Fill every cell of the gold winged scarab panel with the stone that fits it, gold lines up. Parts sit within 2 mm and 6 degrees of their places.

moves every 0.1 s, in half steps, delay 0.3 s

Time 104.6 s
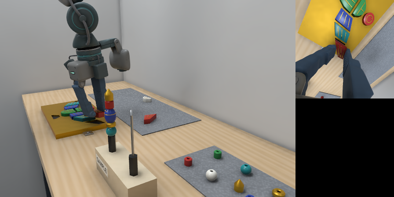C517 R467559416509599509565488575026e415414391

hold
hold
hold
hold
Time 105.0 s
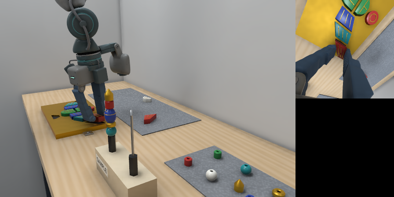C517 R467561416509599508565488575026e416415392

hold
R497498503
hold
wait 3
R497500497
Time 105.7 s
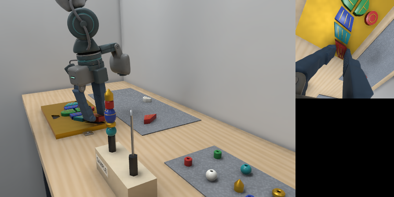C517 R467561416509599508565488575026e416415392

R499502496497500500500
R497504497
R497504500
R497504500
R497504500
R497504500
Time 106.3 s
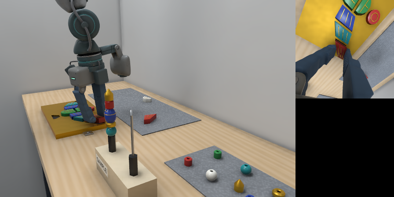C517 R467562416509599507565489575026e417416392

R497502500
hold
hold
R499498498500500500510
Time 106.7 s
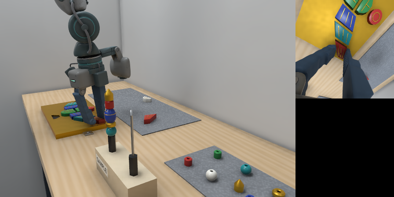C517 R467563416509599507565489575026e417416393

R499498498500500500505
R497498500
hold
hold
hold
